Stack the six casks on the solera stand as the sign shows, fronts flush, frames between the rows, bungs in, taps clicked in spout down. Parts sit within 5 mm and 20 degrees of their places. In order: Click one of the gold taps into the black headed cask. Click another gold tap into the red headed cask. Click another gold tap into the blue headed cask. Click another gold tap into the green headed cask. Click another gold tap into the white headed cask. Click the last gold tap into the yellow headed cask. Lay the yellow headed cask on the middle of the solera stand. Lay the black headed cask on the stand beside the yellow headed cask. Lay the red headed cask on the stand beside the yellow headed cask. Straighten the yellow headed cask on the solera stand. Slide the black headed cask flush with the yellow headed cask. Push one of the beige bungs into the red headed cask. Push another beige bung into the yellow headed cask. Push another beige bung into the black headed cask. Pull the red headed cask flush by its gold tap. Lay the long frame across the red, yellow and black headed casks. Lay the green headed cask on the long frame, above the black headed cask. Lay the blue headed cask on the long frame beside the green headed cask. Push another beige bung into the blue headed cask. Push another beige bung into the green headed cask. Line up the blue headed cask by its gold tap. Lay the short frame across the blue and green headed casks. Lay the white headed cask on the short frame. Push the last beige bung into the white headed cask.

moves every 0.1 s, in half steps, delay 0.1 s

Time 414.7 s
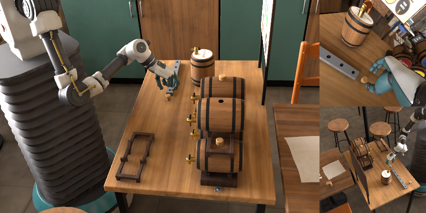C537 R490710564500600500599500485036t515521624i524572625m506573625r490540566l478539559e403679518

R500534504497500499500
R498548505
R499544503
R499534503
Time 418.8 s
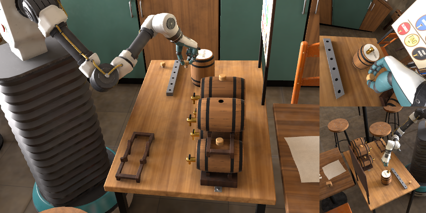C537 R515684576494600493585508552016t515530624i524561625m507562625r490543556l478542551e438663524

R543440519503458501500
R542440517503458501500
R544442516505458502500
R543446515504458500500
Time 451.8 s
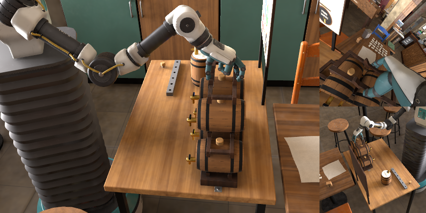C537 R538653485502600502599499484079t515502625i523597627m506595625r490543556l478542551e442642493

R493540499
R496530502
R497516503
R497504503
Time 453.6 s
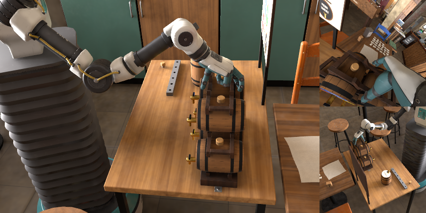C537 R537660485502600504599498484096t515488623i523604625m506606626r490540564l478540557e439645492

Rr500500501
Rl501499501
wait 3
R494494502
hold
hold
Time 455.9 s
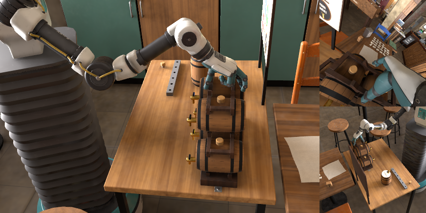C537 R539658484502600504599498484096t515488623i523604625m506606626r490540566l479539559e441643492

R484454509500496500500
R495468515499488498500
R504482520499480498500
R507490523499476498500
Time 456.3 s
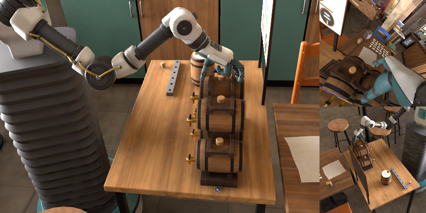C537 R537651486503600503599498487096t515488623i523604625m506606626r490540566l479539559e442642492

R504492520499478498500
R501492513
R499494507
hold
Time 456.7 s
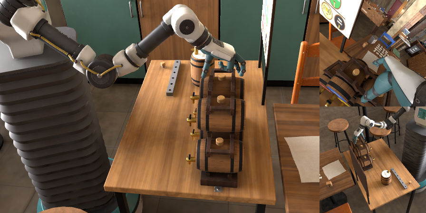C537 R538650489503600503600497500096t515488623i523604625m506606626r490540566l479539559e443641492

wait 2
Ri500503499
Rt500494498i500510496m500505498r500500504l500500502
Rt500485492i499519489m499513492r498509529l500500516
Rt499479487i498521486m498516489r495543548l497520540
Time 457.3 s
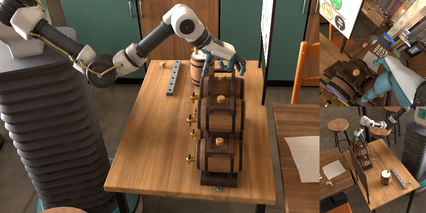C537 R538650489503600503600497500096t515487623i523607624m506607625r490540567l479539560e443641493

Rt502481486i498517486m498516488r497577538l492562539
Rt502489490i499510489m499514489r498577513l489583509
Ri500505494r502552491l490566486
Rt498499498l499527483
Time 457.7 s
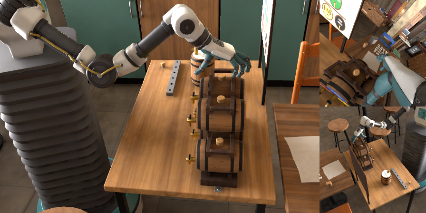C537 R538650489503600503600497500096t516465608i521628609m504626612r486608615l472594605e443641493

Rt499500499r501509494l501509491
Rl502504495 B501504505
Rl500504495 B502516518
Rl499503497 B504531535
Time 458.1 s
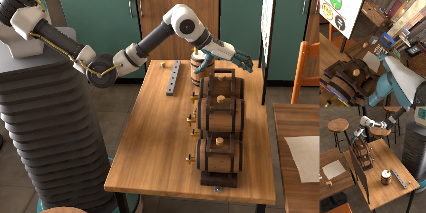C537 R539650490503600504600497500096t515464606i521630607m504631608r488630605l470623586e443641493

Rl500501499 B505546551
B506554560
B506557564
B505551558
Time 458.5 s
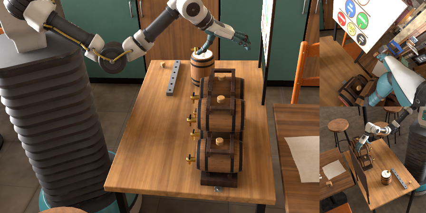C537 R543650530503600504599497514096t516464606i521630607m504631608r488631604l469625584e448641522

B504540546
R498498479502500499500 B503523528
hold
hold
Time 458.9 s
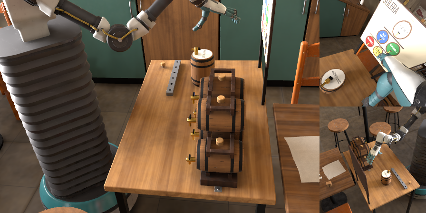C537 R542649573503600503596497527096t516464606i521630607m504631608r488631604l469625583e450641548

hold
hold
R494494516
hold
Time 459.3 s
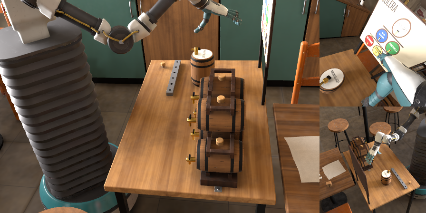C537 R544650570502600505596497527096t516464606i521630607m504631608r488631604l469625583e450640548

hold
hold
hold
hold
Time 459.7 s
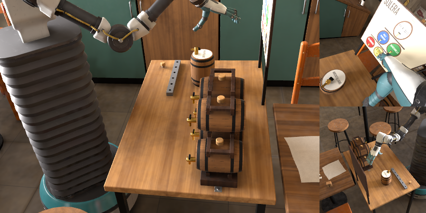C537 R543650572502600504596496527096t516464606i521630607m504631608r488631604l469625583e450641549

hold
R492502512500490500500t500506506i500490508m500490508r500491508l502492509
R489512520498480501500t499512510i500488510m500488510r500488510l502490511
R486522528498470501500i500488510m500488510r500488510l502490511
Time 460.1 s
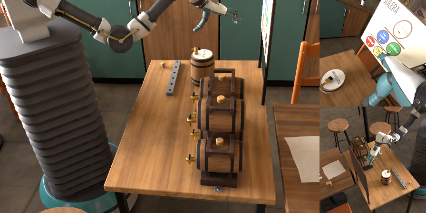C537 R543650572502600504596497529096t516465607i521628608m504629609r488629606l470624585e450641549

R483528531496464502500t500509506i500495504m500495504r500495504l501495504
R482530534496462502500t500503503m500499500r500496503l501497502
R480532534498460501500t500499499i500496501m500498500r500498501
R480530534498460501500t500495496i500498501m500498501
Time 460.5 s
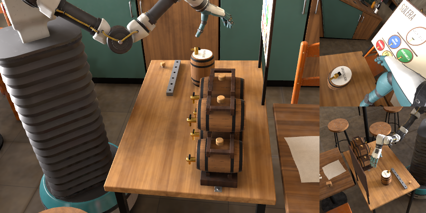C537 R540657578500600502585499552096t515477617i521618617m504618618r488618615l472613595e449642550

R480530534497460499500t500499499m500498502
R480530534497460499500t500504503i500501500m500501500
R477532533498460501500t500511505i500495502m500497501
R477532533500460500500t500501500i500499500m500499500
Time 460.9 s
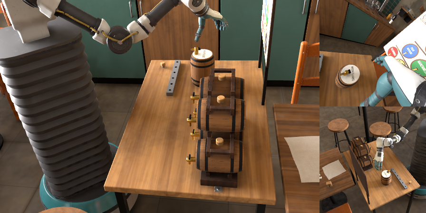C537 R537663584500600501571499571096t515475616i521616618m504617619r488616616l472613596e448643551

R477532533500460500500t500502501i500499501
R477536533499460498500t500509503i500496502m500498501
R476538532499462498500t500501501i500501500m499500500
R477534529500466500500t500497498i500502499m500501500
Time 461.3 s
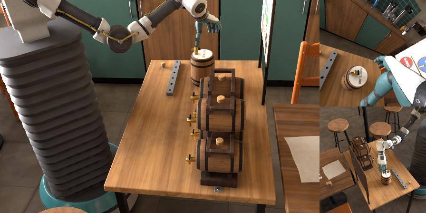C537 R533670590500600500550500587096t515481619i521613620m504615620r488617616l472613596e448643553

R481528523500472500500t500493497
R488530514500482500500m500501500
R492536508
R496526502
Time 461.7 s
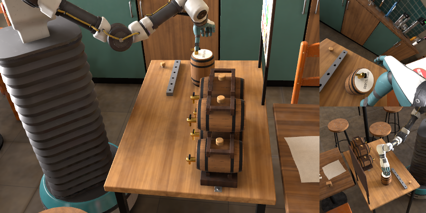C537 R530678595500600500531500595096t515479618i521615619m504616620r488617616l472613596e448643556

hold
R498498501499500498500
hold
R496496502
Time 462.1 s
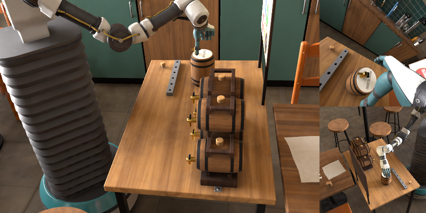C537 R530681595500600500531500595096t515478618i521615619m504616620r488617616l472613596e448643556

R496508502
R496530500
R496550500
R497556499
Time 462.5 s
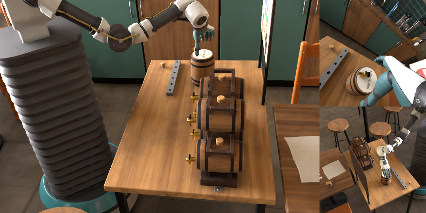C537 R530684595500600500531500595096t515478618i521615619m504616620r488617616l472613596e447644556

R498556501
R498556501
R498546501
R498530501
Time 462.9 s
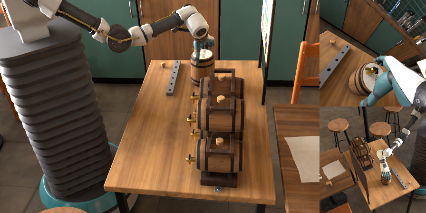C537 R530696595500600500531500595096t515478618i521615619m504616620r488617616l472613596e447644557

R498514501
hold
hold
hold
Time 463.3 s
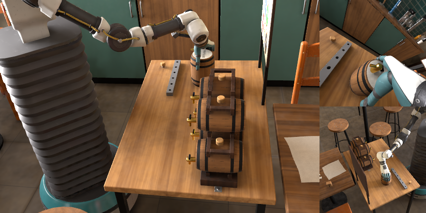C537 R530699595500600500531500595096t515478618i521616618m504616620r488617616l472613596e447644558

Rt500505503m500495503r500495503l500494505
hold
Rm500495503r500495503
Rt500503502m500495503r500496503l500496503
Rt500504502m500500499r500496503l500495503
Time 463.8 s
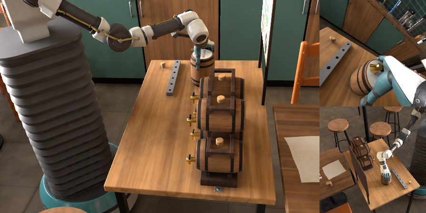C537 R530699595500600500531500595096t515483620i521616618m504612622r488612619l472607600e447644558

Rm500500499r500495502
Rt501510502i500494502m500495501r500498501l499500500
Rt501533504i499482506m500486503l500502499
Rt502555498i499471506m500479503r500491502
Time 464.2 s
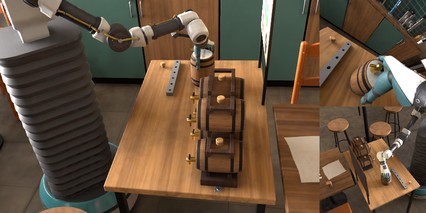C537 R530699595500600500531500595096t515489623i521613619m504611623r488608621l472604602e447644558

Rt502559494i499470505m501477502r500492502
Ri499470505m501476502r500492502
Rr500493502
hold
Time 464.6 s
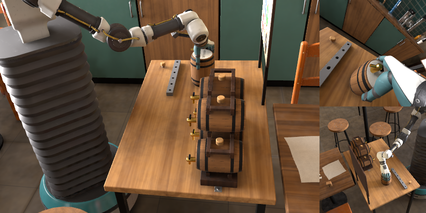C537 R530699595500600500531500595096t516492623i521610620m503610623r488607622l472605602e447644558

Ri499471505
hold
hold
R496496500t500556494m501475502r501491502
R496494500500502500500
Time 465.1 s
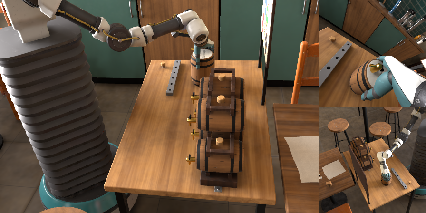C537 R530699595500600500531500595096t517493624i521611620m503611623r487607622l472605602e447644558

R497494499500510500500
R497494499500520500500
R496494502500534500500t498556494m501473502
R496494502500544500500
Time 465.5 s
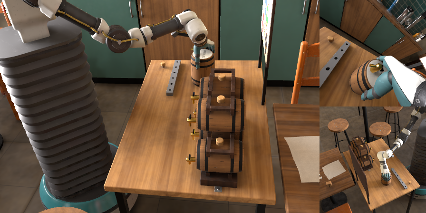C537 R530699594500600499539501592096t516493624i521611620m503611623r488608621l472605602e444647557

R495494504502556499500
R497494503502564499500
R497494503502568499500
R500494504501568497500
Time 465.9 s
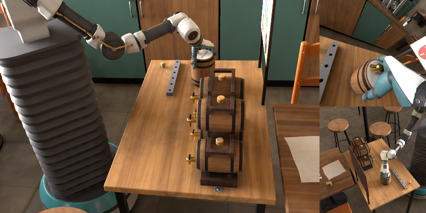C537 R530699594499600499566501575096t514493624i521611620m503611623r488608621l472605602e438652558

R498494505501568497500
R497494503501568497500
R499494503501568497500
R500494504499568498500t501555494r501489503
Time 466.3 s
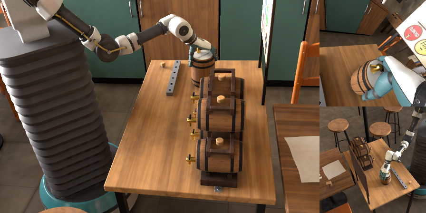C537 R529699594499600500592501539096t513493624i522611620m504611623r488608621l472605602e431656563

R500494504499568498500
R500494504499566498500
R499494503499560498500
R499492503499552498500t502554494m501472502r500488502
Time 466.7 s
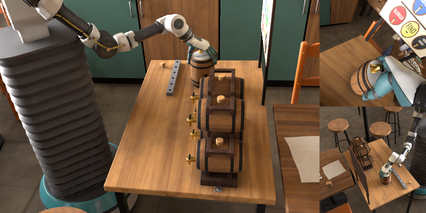C537 R529699594499600500600501496096t513493624i522611620m504612623r488608621l472605602e429656571

R498492501498540496500
R500494500498528496500
R500496500499514498500t502554495r501487503
R499500503
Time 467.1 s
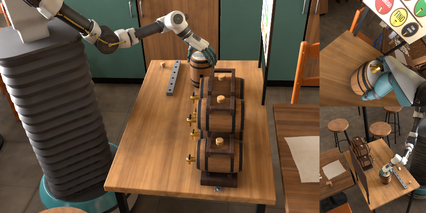C537 R530699594499600500594500466096t514493624i521611620m504611623r487608621l472605602e431653576

hold
R496500502
hold
hold
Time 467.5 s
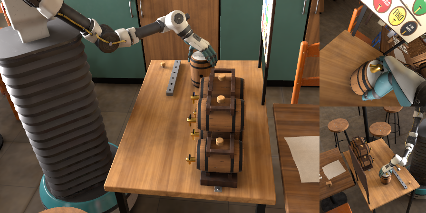C537 R530699594500600500594500466096t515493624i521611620m504611623r488608621l472605602e431653576

hold
Rt499528502i499485504m501486502r500494502
Rt499500500i500500501m500500501r500501500
Rt500498500i500502499m500502499r500502499l500502498
Rt500496499i500504497m500504497r500504497l500504497
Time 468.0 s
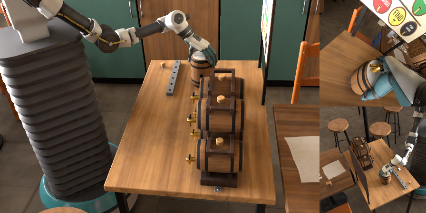C537 R530699595500600500594500466096t515492623i521613619m504612623r487609621l472605602e431653576

Rt500492498i500509493m500508494r500508494l500508494
Rt500486493i499511491m500507493r500507495
Rt500490495i499511492m500504497r500504497
Ri500503499m500497502r500501500
